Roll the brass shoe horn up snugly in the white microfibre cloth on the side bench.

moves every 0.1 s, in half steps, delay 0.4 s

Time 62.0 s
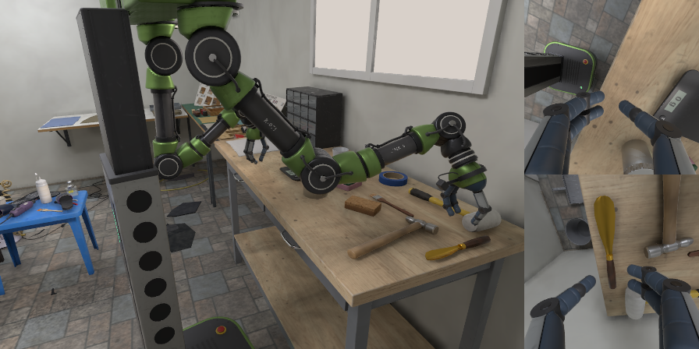C521 R631607444516599506465500594044t500469645i512530647m488530647e532574449 L489606569500600500576500565020t500519645i512482646m488482646e406596535

R539582511493500519500t500498500
R528574509494500514500t500498501
R512558505 L496500499
R502540501
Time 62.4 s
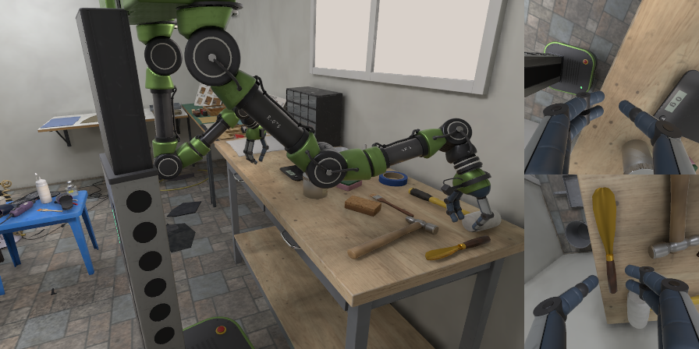C521 R634612444512599505465500594036t500473645i512527646m488527646e538569450 L489606569500600500576500565020t500519645i512482646m488482646e407596535

R496528501
R496520501
R496512501
R496506501
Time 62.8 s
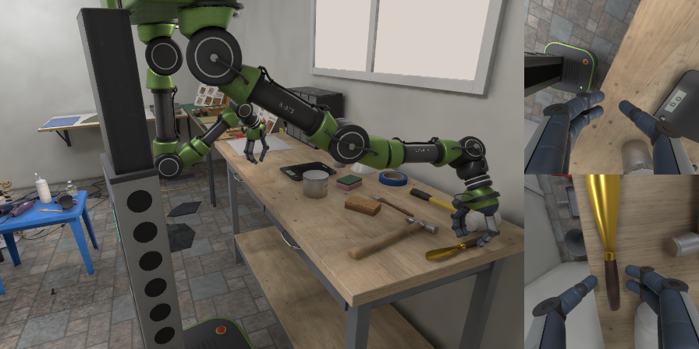C521 R641627446500600500464500593038t500471645i512527647m488527647e550554452 L490606569500600500576500565020t500519645i512482646m488482646e406596535

hold
Ri500501500m500501500
hold
hold
